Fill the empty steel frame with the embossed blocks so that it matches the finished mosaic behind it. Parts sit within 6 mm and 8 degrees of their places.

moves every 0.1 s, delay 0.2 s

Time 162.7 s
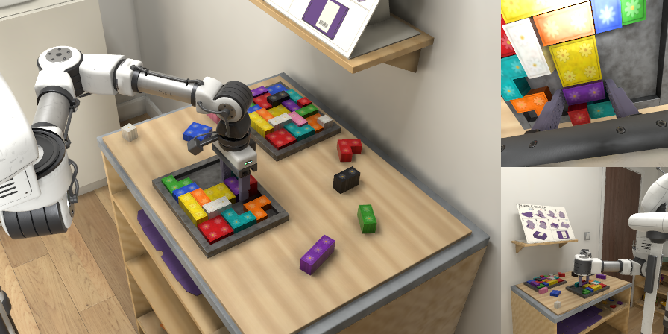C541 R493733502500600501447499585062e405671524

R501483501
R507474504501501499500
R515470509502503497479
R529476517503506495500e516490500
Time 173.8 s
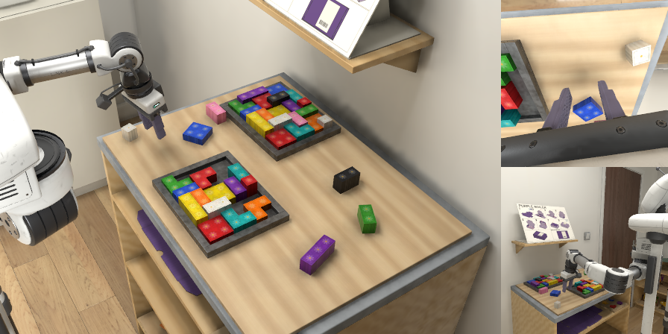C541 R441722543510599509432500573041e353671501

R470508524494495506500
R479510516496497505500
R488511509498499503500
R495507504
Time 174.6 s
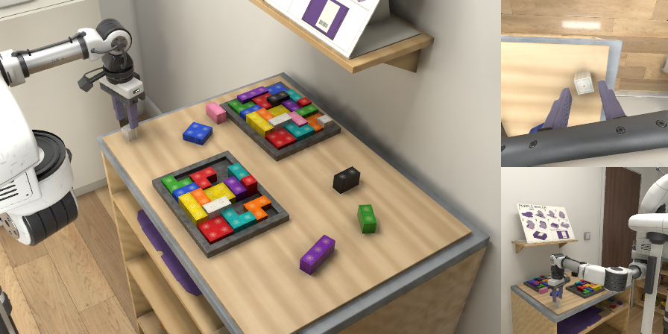C541 R426727555500600500427500568041e353672502

R501509500
R500512500
R500512500
R500509500500499501500e501501501
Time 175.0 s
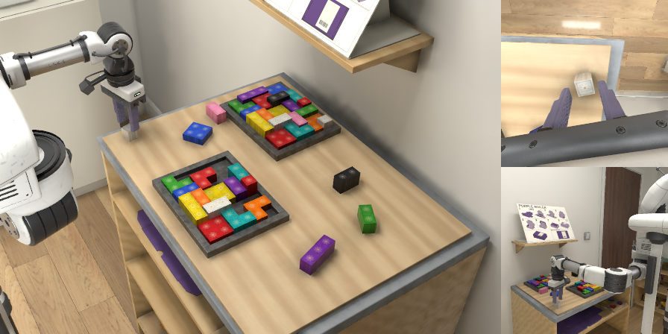C541 R427730555500600500427500568041e354674502

R500506500e501499501
R500503500500500500500e500500500
hold
hold
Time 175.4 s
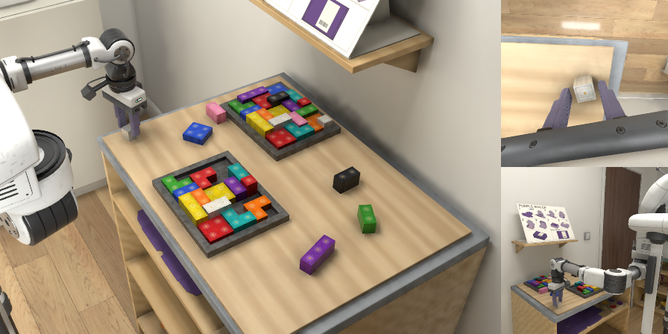C541 R427733555499600500427499568041e354674502

R500500500500500500474
hold
hold
hold
hold
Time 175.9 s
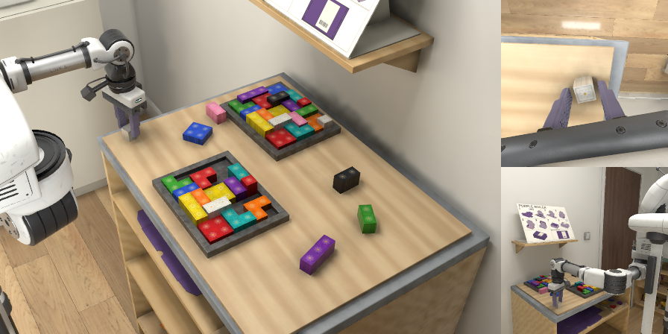C541 R427733555499600500427499568026e354674502

hold
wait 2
R503492498
R507485495
R516482487500501500500
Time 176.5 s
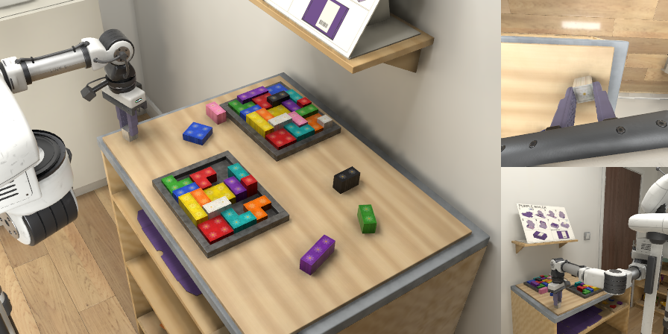C541 R427732554499600500427499568026e354674502

R525482479500503500500e510489507
R534485472500504500500e514489510
R540489468499504500500e518490513
R543491466499503500500e521492515
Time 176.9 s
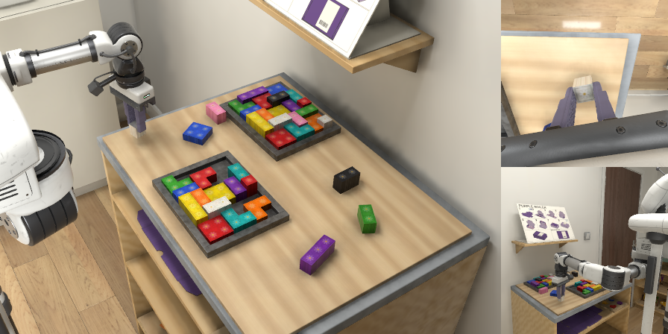C541 R437724546499600500429499571026e357670505

R543492466500503500500e524493516
R543492466500504500500e527495517
R543492466499504499500e530495517
R543492466499504499500e534494517
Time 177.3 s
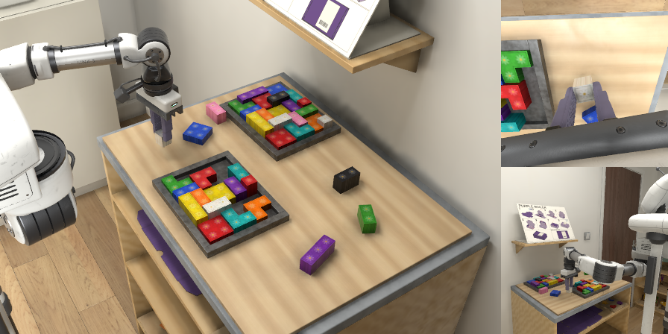C541 R455721532498600500433499574026e368666512

R543492466500504500500e537490516
R543493466500504500500e540491515
R543493466500504499500e542492513
R543493465500504499500
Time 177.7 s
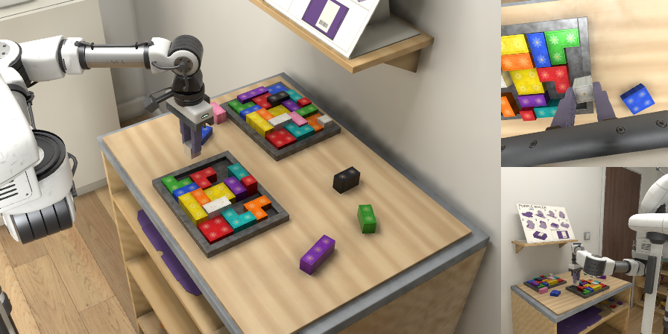C541 R473718517499600500437499578026e384663518

R543494465500504500500
R543496466500504500500
R543499466499503500500e550493504
R541505467499503499500
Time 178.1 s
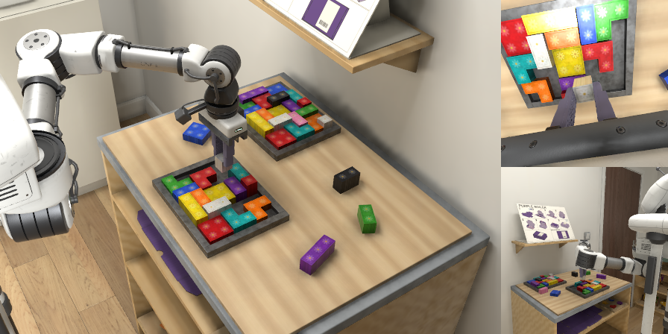C541 R491715502499600501442499581026e404660523

R539510469500503499500
R533516474500503500500
R525519480500503500500
R516518487
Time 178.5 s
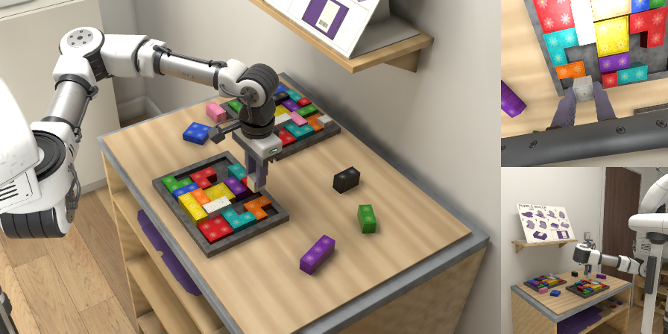C541 R507719489499600500446499584026e424661522

R509514493
R504508498e503501500
R501503499
hold
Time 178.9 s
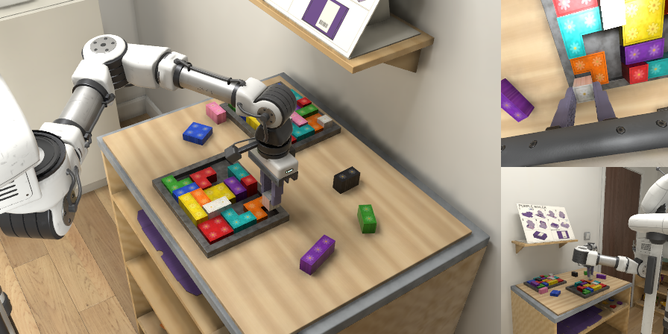C541 R512725485499600500447499585026e430664522

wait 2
R499501500
R499502500
R499504500
R500505500
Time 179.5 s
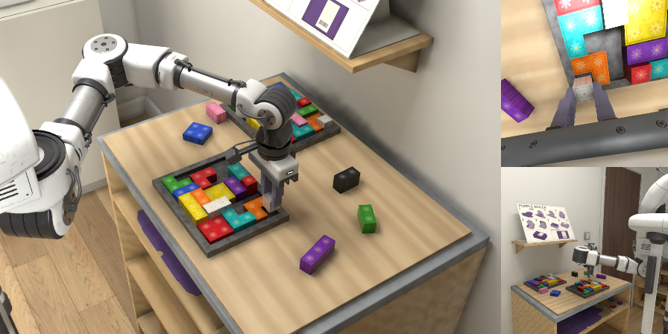C541 R512725485499600500447499585026e430663522

R499505500
R498505500
R498505500
R499505500
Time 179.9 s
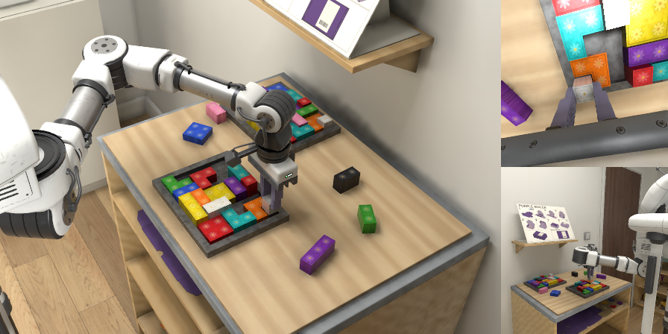C541 R511727485499600500447499585026e430665522

R501505500
R501505500
R501505500
R500505500
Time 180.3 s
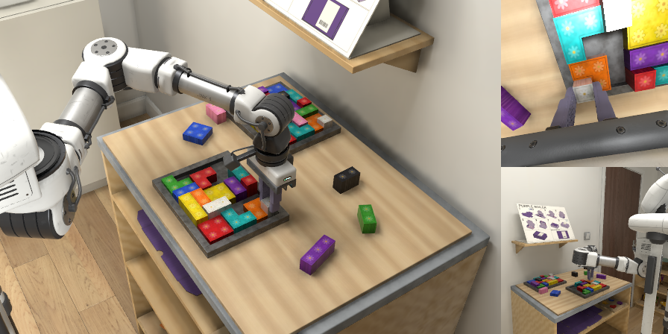C541 R511730485499600500447499585026e430666522

R500504500
hold
hold
R500501500500500500510
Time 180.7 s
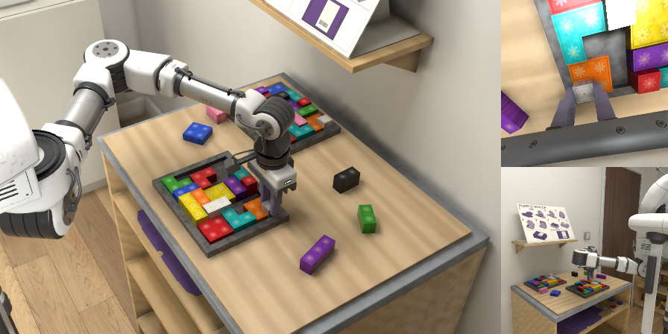C541 R511731485499600500447499585026e430667523

R500501500500500500508
hold
hold
hold
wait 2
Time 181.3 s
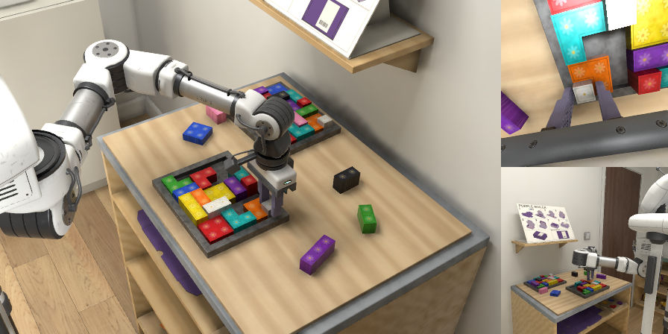C541 R511732485499600500447499585034e430667523

hold
R500492500
R503483500500501500500
R514477499500504500500e511487496
R527478497500508500535
R541485496500511500500
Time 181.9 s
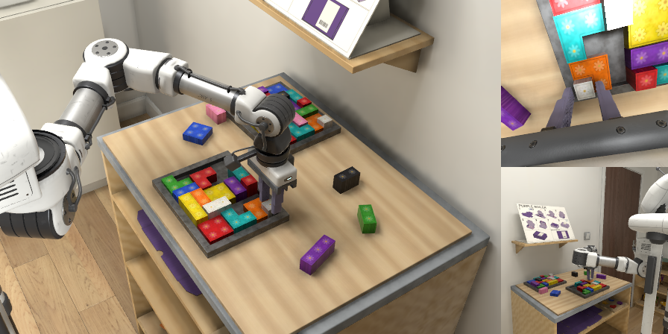C541 R512727485499600500448499585034e432664522

R551493495500514500500
R555498494500516500500e549503482
R556501494500516499500e550503478
R555502494501515499500e546504476
